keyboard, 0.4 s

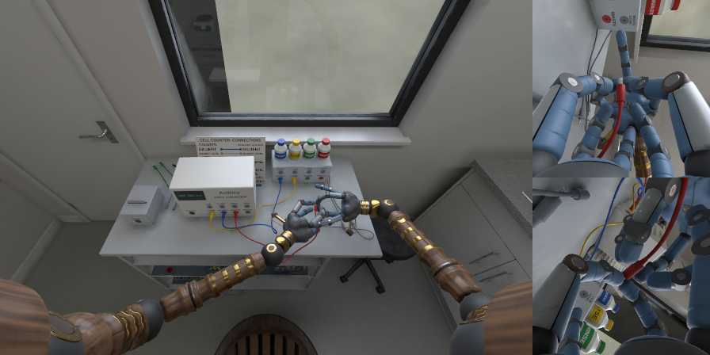R 218 797 511, -96 18 21, -14 -97 18, 0, tips 0 -9 163, 116 0 177, 0 9 163, -115 0 177. L 208 791 477, 67 14 73, -49 -66 57, 42, tips 0 30 179, 29 0 178, 0 -32 180, -30 0 178. Base. Head 0 50. Camera 1742, 0 77 64, 100 0 0

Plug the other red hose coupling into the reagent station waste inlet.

R> thumb 0 -5 6 index -2 0 1 middle 0 8 9 ring 2 0 1 L> f1 s2 e1 x15 thumb 0 -9 1 index -8 0 0 middle 1 9 -1 ring 7 0 0
